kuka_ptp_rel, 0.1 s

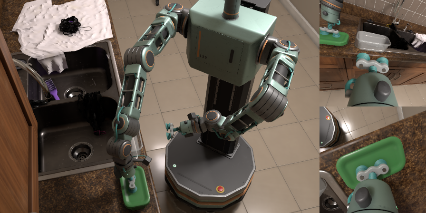R joints 101 -7 25 43 14 -52 50, 718 -38 178, 5 27 -96, 77 60 21, 40. L joints 107 10 23 124 -53 40 86, 473 -36 231, 53 -79 -30, -83 -56 0, 40. Torso joints 722. Camera 1261 420 1386, -57 -35 -74, -53 85 0

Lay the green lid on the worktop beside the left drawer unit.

R: PTP_REL {A1 2.59, A2 0.59, A3 0.55, A4 2.04, A5 0.48, A6 -0.57, A7 0.17}
